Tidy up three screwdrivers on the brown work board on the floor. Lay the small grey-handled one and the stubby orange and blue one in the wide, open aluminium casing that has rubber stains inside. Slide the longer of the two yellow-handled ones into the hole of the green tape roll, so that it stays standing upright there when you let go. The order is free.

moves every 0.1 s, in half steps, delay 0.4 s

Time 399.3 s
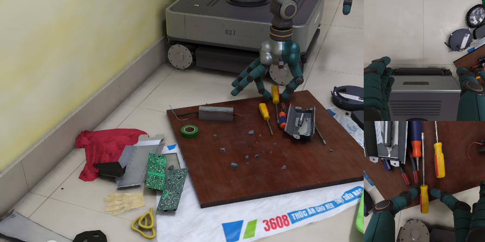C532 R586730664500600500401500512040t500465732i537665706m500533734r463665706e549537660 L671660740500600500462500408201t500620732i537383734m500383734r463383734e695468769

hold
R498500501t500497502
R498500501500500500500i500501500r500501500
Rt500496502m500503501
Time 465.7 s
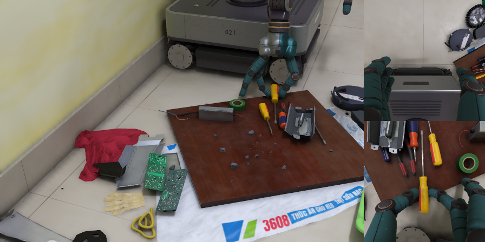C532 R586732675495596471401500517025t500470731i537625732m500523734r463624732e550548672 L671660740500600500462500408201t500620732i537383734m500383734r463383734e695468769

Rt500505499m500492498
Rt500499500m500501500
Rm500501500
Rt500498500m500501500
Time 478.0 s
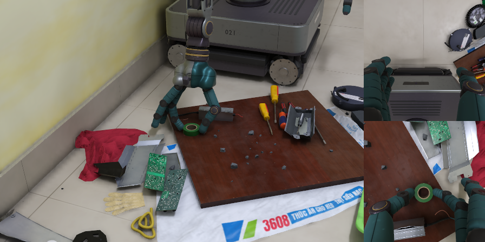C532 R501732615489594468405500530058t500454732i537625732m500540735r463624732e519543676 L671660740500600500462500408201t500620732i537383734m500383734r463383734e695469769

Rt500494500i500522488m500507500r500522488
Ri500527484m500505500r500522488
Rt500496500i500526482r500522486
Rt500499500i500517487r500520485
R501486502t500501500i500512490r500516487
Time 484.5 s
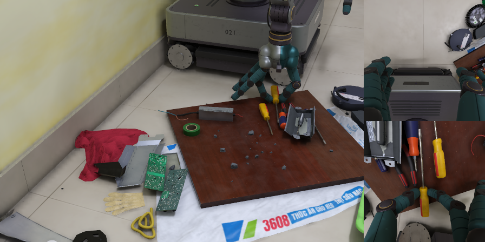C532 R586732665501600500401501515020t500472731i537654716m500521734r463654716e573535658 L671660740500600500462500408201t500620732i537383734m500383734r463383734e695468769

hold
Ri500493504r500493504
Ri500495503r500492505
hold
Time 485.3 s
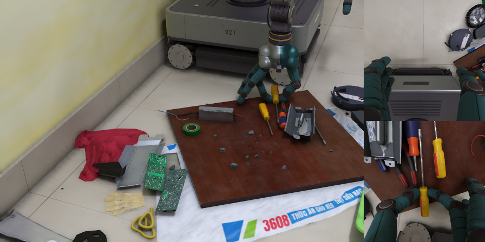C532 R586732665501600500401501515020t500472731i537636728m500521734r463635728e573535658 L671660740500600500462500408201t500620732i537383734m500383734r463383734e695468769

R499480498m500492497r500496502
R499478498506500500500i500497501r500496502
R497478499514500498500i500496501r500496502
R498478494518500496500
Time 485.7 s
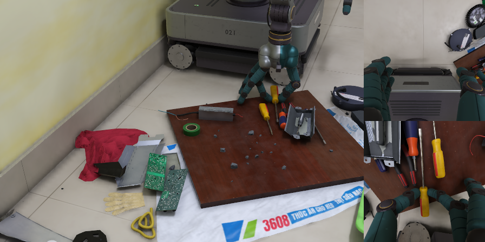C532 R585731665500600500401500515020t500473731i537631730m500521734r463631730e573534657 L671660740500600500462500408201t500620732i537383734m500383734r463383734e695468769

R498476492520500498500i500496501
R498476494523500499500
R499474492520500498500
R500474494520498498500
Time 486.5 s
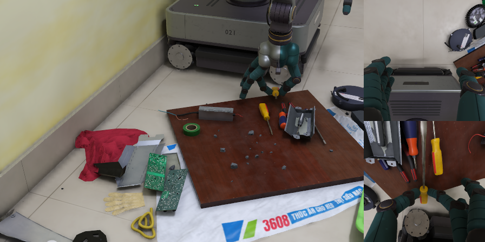C532 R585723664504597524401501515020t500473731i537624732m500521734r463626732e583527654 L671660740500600500462500408201t500620732i537383734m500383734r463383734e695468769

hold
hold
hold
Rt500506498i500503499m500490496r500501499
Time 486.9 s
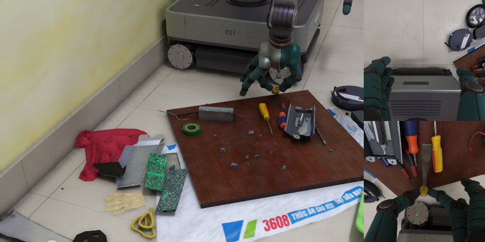C532 R585719663505593536401499515020t500473731i537624732m500521734r463626732e585529656 L671660740500600500462500408201t500620732i537383734m500383734r463383734e695468769

R499492498497500499500t500513496i500507497m500480492r500504497
R496472499494500500500t500519493i500505498m500472487r500503498
R489448499490502503500i500501500m500472487r500500499
R482428495485504505500i500497502m500472487r500497501
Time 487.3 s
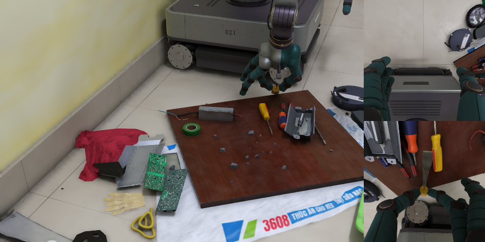C532 R585719663505593536401499515020t500473731i537625732m500521734r463626732e585529656 L671660740500600500462500408201t500620732i537383734m500383734r463383734e695468769

R473418494481504506500i500496502r500497502
R458424488479506507500r500498501
R441440481475508508500i500498501r500498501
R426458472473508509500e369472480
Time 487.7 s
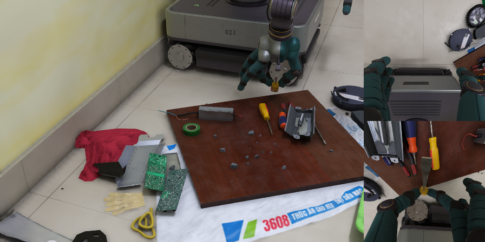C532 R582710662504596527401499517017t500474731i537628731m500520734r463627730e584515645 L671660740500600500462500408201t500620732i537383734m500383734r463383734e695468769

R419476465471508507500e374496499 L498496501
R415486458469508508500e382514513
R413490459467510509500e387522522
R414490457465510507500e402528530 L501496502
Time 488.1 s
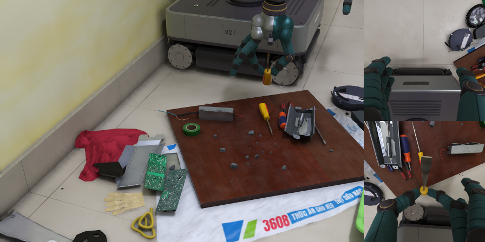C532 R568696656496600502402495522017t500474731i537625732m500520734r463625732e559501635 L671660740500600500462500408201t500620732i537383734m500383734r463383734e695468769

R415492458465508507500e416534534
R415492458463508508500e430538538
R411494460463510510500e443544540
R411496460463508510500
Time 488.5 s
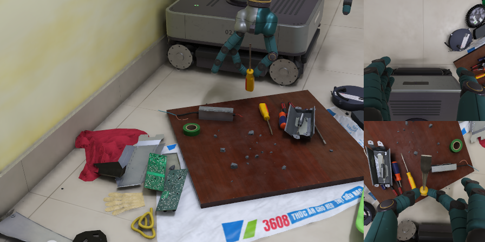C532 R550693645488597478404495529017t500474731i537625732m500520734r463625732e537503638 L671660740500600500462500408201t500620732i537383734m500383734r463383734e695468769

R412500457463508510500
R418514455469506508500
R428534454478504505500 L500498500
R448540462489502504500
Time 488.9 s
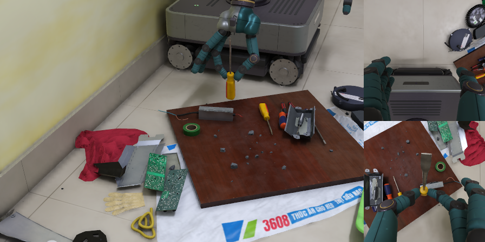C532 R533692636480588458406496535017t500474731i537625732m500520734r463625732e524510645 L671660740500600500462500408201t500620732i537383734m500383734r463383734e695468769

R469536475494502502500
R483522487
R492508496
hold
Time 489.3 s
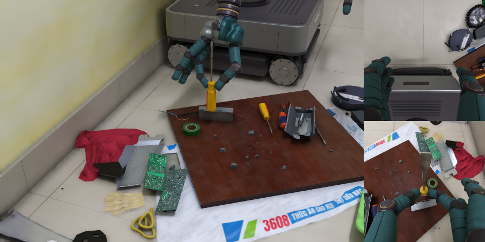C532 R518698625475580445408498538017t500474731i537625732m500520734r463625732e519520654 L671660740500600500462500408201t500620732i537383734m500383734r463383734e695469769

hold
R498498501
L498496501
hold
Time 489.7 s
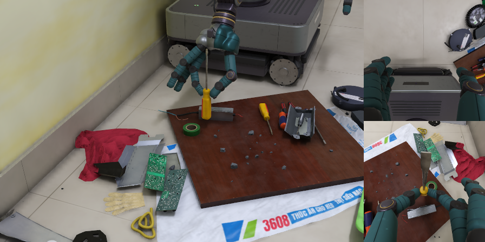C532 R516701623475579444408498539017t500474731i537625732m500520734r463625732e520523656 L671660740500600500462500408201t500620732i537383734m500383734r463383734e695469769

R498498501
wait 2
R497496499
R479502492502500499500
R456508483
R441512475504500499500
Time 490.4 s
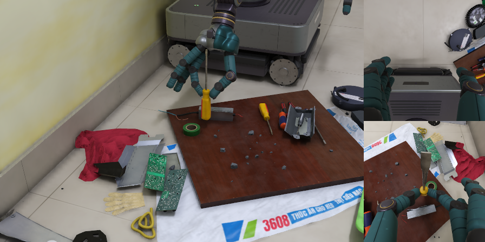C532 R516701623475579444408498539017t500474731i537625732m500520734r463625732e520523656 L671660740500600500462500408201t500620732i537383734m500383734r463383734e695468769

R441516475
R459520484
R482522497502500499500
R498518501
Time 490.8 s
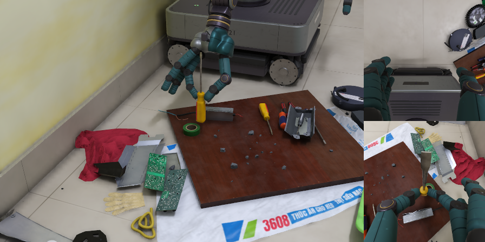C532 R508704620475580445408498539017t500474731i537625732m500520734r463625732e517524657 L671660740500600500462500408201t500620732i537383734m500383734r463383734e695468769

R502510499501500502500
R503504501
R501500504
hold
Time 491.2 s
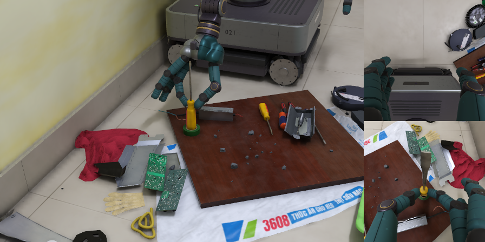C532 R502709617475581446408497539017t500474731i537625732m500520734r463625732e516528661 L671660740500600500462500408201t500620732i537383734m500383734r463383734e695468769

hold
Rt500514495i500499500m500479491
Rt500505499i500499500m500493498
Rt500499500i500501500m500501500
Rt500499500i500501500m500501500
Rt500498500m500501500
Rt500498500m500501500
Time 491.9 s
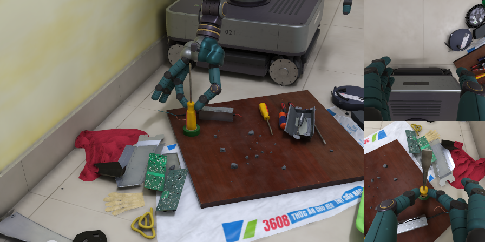C532 R502710617475580446408497539018t500474731i537624732m500520734r463625732e517528661 L671660740500600500462500408201t500620732i537383734m500383734r463383734e695468769

Rt500498500
hold
Ri500509495m500503500r500509496
Ri500522488m500504500r500521489
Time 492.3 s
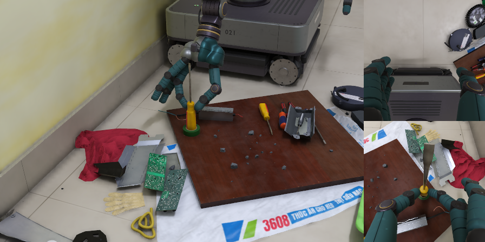C532 R502710617475581447408497539022t500472731i537625732m500522734r463625732e517529661 L671660740500600500462500408201t500620732i537383734m500383734r463383734e695468769

R500498500i500530482r500522488
R499502496i500523485r500521486
R496506495i500515488r500519486
R496508493i500507494r500516488
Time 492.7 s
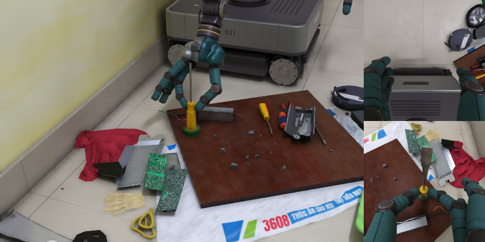C532 R502710617475581447408497539026t500471731i537634728m500525734r463633728e517529661 L671660740500600500462500408201t500620732i537383734m500383734r463383734e695468769

R496508495i500512490m500501500
Rr500505496
R501498502i500506494
R500496500r500501499
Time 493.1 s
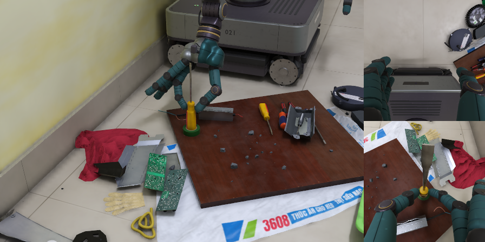C532 R502712616475581447408497539028t500471731i537654716m500527734r463656713e518530663 L671660740500600500462500408201t500620732i537383734m500383734r463383734e695468769

hold
hold
hold
Ri500501500
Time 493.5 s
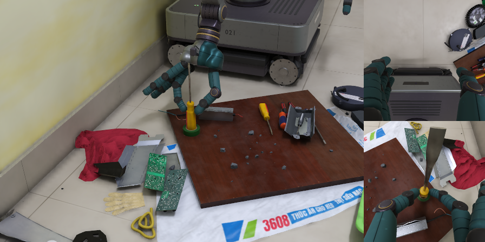C532 R502713616475581447408497539029t500470731i537663707m500527734r463663707e518531663 L671660740500600500462500408201t500620732i537383734m500383734r463383734e695468769

hold
hold
R500494500t500504500m500496500
hold
R500496500m500496500
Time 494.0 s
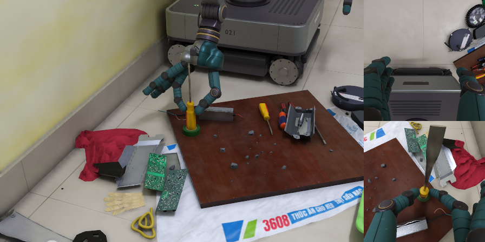C532 R502713616475581447408497539029t500470731i537665706m500527734r463664707e518531663 L671660740500600500462500408201t500620732i537383734m500383734r463383734e695468769

Rt500499500m500500501
Rt500505498i500498501m500491497r500497502
Rt500511496i500494506m500481493r500490508
Rt500518493i500490508m500473488r500490508
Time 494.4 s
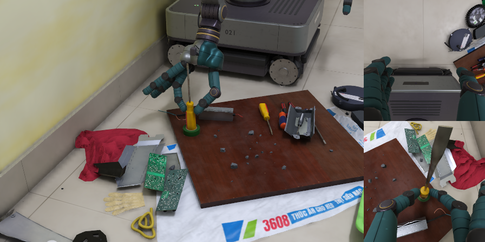C532 R502713615475581447408497539024t500473732i537664707m500525735r463664707e518531663 L671660740500600500462500408201t500620732i537383734m500383734r463383734e695468769

Ri500490508r500490508
Rt500518493i500490508m500474489r500490507
Rt500518493i500490507r500489507
Ri500489507m500473488r500489507
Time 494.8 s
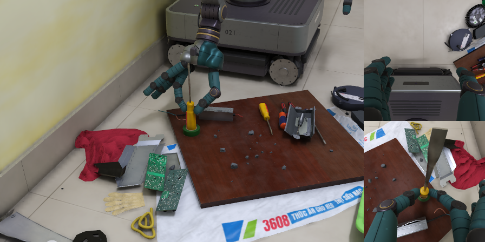C532 R502713615475581447408497539020t500474731i537659711m500522734r463656713e518531663 L671660740500600500462500408201t500620732i537383734m500383734r463383734e695468769

Rt500519493i500489507m500472488r500489507
Ri500489507r500489506
Ri500489506r500489506
Ri500489506r500489506
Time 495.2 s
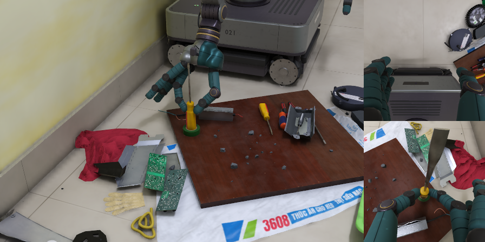C532 R502713615475581447408497539019t500475731i537644722m500522734r463642722e518531663 L671660740500600500462500408201t500620732i537383734m500383734r463383734e695468769

R503496501498500501500
R503498503497500503500i500492504r500493503
R504498505497500505500
R503500503
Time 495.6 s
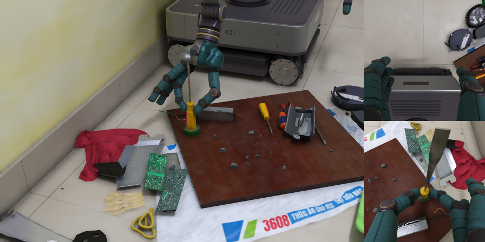C532 R502713615475581447408497539019t500475731i537633728m500522734r463631729e518531663 L671660740500600500462500408201t500620732i537383734m500383734r463383734e695468769

hold
R500502500
hold
hold
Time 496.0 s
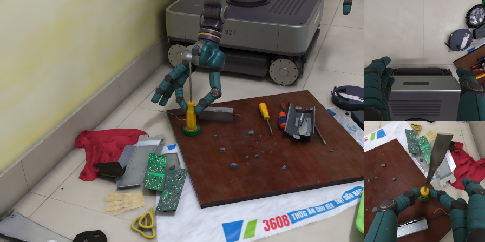C532 R502713616473579445408495539019t500475731i537625732m500522734r463624732e520533664 L671660740500600500462500408201t500620732i537383734m500383734r463383734e695468769

R500492500
R500484500500498500500
R497486499500490500500
R497496503499484498500
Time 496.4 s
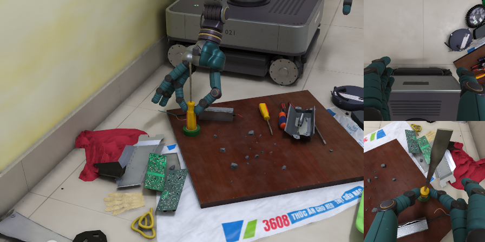C532 R502713616473579445408495539019t500475731i537625732m500522734r463624732e520533664 L671660740500600500462500408201t500620732i537383734m500383734r463383734e695468769

R497504503499488498500
R499506503
R500506500
R500504500
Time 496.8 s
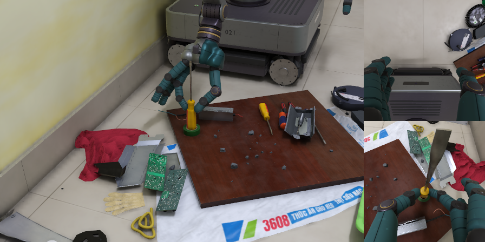C532 R502712616477579444405495532019t500475731i537625732m500522734r463624732e518531663 L671660740500600500462500408201t500620732i537383734m500383734r463383734e695468769

R500504500500500500500
hold
hold
R501492502
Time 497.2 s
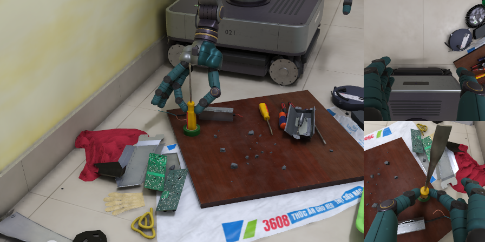C532 R502713616478579443405496531019t500475731i537625732m500522734r463624732e518533665 L671660740500600500462500408201t500620732i537383734m500383734r463383734e695468769

R501484502
R497486499500494500500
R498494501500490500500
R499502503
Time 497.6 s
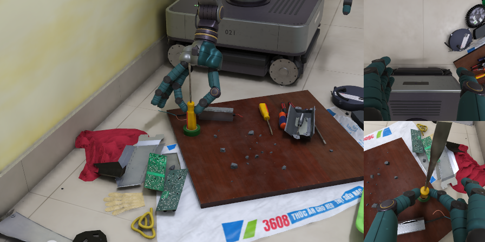C532 R502713616478579443405496531019t500475731i537625732m500522734r463624732e518532664 L671660740500600500462500408201t500620732i537383734m500383734r463383734e695469769

R501506502
R500506500
R500504500
hold
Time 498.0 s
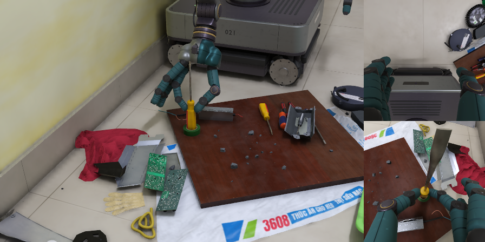C532 R502712616480579442404495526019t500475731i537625732m500522734r463624732e517532664 L671660740500600500462500408201t500620732i537383734m500383734r463383734e695468769

R501502502
hold
hold
R501492502
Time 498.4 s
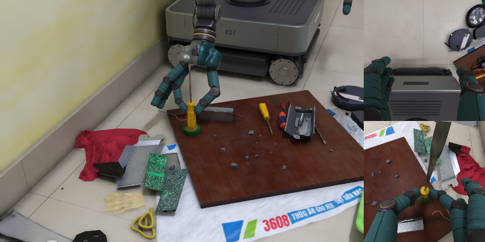C532 R502713616480579442404495526019t500475731i537625732m500522734r463624732e518533665 L671660740500600500462500408201t500620732i537383734m500383734r463383734e695468769

R501482502
R497484499500496500500
R498494501500490500500
R499504503
R500508500
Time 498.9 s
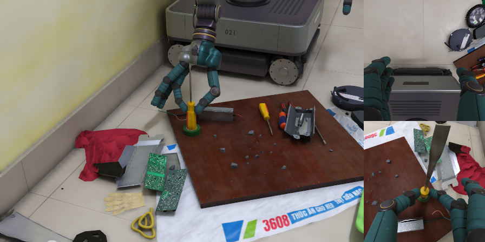C532 R502712616480579442404495526019t500475731i537625732m500522734r463624732e517531664 L671660740500600500462500408201t500620732i537383734m500383734r463383734e695468769

R500506500
R500504500
hold
hold
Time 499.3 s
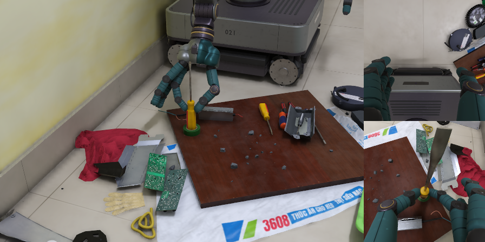C532 R502712616483579442403495522019t500475731i537625732m500522734r463624732e517532665 L671660740500600500462500408201t500620732i537383734m500383734r463383734e695468769

hold
R500500500
R500502500
R501504502
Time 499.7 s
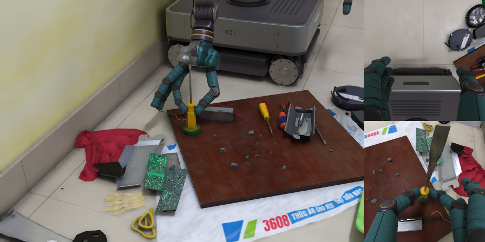C532 R502714616483579442403495522019t500475731i537625732m500522734r463624732e517533666 L671660740500600500462500408201t500620732i537383734m500383734r463383734e695468769

R501502502
R500500500
hold
hold
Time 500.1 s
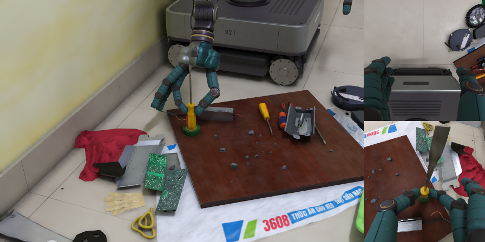C532 R502715616483579442403495522019t500475731i537625732m500522734r463624732e517534667 L671660740500600500462500408201t500620732i537383734m500383734r463383734e695468769

hold
Rt500514495m500478491
Rt500505499m500492498
Rt500499500m500501500
Rt500499500m500501500
Rt500498500m500501500
Rt500497500m500502500
Rt500494500i500509495m500506500r500509496
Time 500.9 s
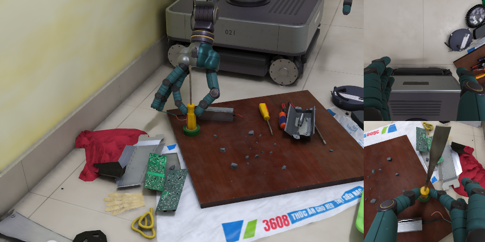C532 R502715616483579441403495522020t500475731i537625732m500523734r463624732e518535667 L671660740500600500462500408201t500620732i537383734m500383734r463383734e695468769

Rt500491500i500522488m500509500r500524487
Ri500522487r500527485
Rt500496500i500521486m500504500r500522486
R499496503i500519486r500517488
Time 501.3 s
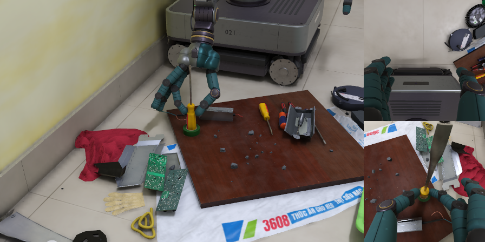C532 R502715616483579442403495522030t500470731i537629730m500528734r463628730e518535667 L671660740500600500462500408201t500620732i537383734m500383734r463383734e695468769

R503494516i500515489m500499500r500513490
R506490532i500511492
R512486544r500505496
R517482547i500502498
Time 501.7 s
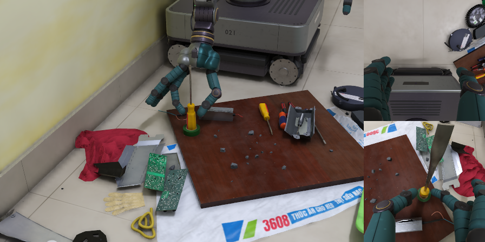C532 R502715616483579442403495522041t500464731i537656713m500534734r463657713e518535667 L671660740500600500462500408201t500620732i537383734m500383734r463383734e695468769

R528480546r500501499
R532478540i500502498
R529480531i500504496
R521486520r500503497
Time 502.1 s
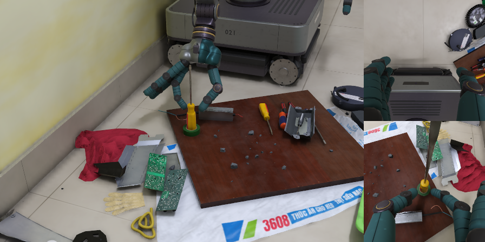C532 R505712626483579442403495522040t500464731i537662709m500533734r463664707e516533666 L671660740500600500462500408201t500620732i537383734m500383734r463383734e695468769

R514492510
hold
hold
hold
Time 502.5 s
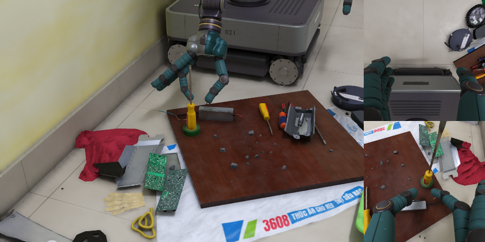C532 R511709632483579442403495522040t500464731i537661710m500533734r463661710e516531664 L671660740500600500462500408201t500620732i537383734m500383734r463383734e695468769

Rt500486501m500508500
Rt500481503
Rt500482502m500508500
Rt500481502m500509501
Rt500481501m500509501
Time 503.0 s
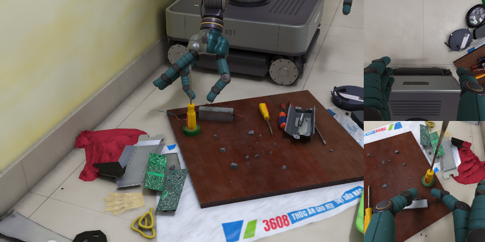C532 R511709632483579442403495522043t500463732i537661710m500534734r463661710e516531664 L671660740500600500462500408201t500620732i537383734m500383734r463383734e695468769

Rt500481500m500509500
Rt500481500m500508500
Rt500481499m500508500
Rt500481498m500507500
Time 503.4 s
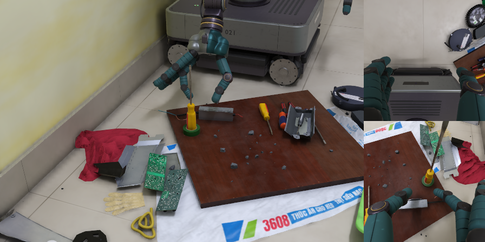C532 R511709632483579442403495522081t500437734i537661710m500546735r463661710e516531664 L671660740500600500462500408201t500620732i537383734m500383734r463383734e695468769

Rt500481497
Rt500481497
Rt500481496
R503496501t500482496
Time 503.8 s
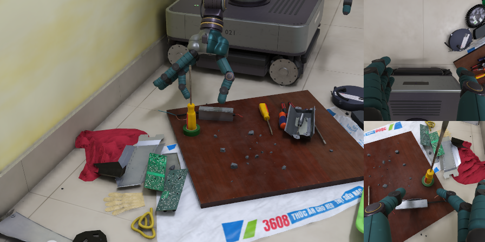C532 R511709632483579442403495522108t500418734i537661710m500554735r463661710e516531664 L671660740500600500462500408201t500620732i537383734m500383734r463383734e695468769

R524496503502498499500t500485496
R550496505506498498500t500489498
R576496507508496499500t500492498
R590496504510496499500t500493499
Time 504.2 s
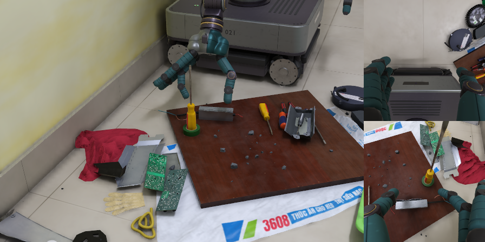C532 R511709632483579442403495522131t500397730i537661710m500557735r463661710e516531664 L671660740500600500462500408201t500620732i537383734m500383734r463383734e695468769

R601498501511494496500t500493499
R605498493513494496500t500494499
R605502480516492497500t500494499
R599504463518492496500t500494499
